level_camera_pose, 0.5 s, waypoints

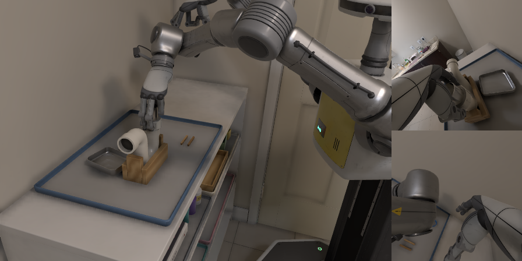R -3 207 1028, 0 100 0, -93 0 36, 104, tips 9 -10 133, 26 112 135, 7 113 135, -11 43 72. L -108 395 815, 0 100 0, 14 0 99, 51, tips 13 -16 134, 26 -84 136, 7 -84 136, -11 -46 61. Camera 539, 2 46 89, 100 -4 0
R499552507500600500407500536104t500500500i500500500m500500500r500500500 L473599454500600500514500599051t500500500i500500500m500500500r500500500

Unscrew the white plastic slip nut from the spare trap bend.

L473599454500600500558500581058t500504500i500495500m500495500r500501501
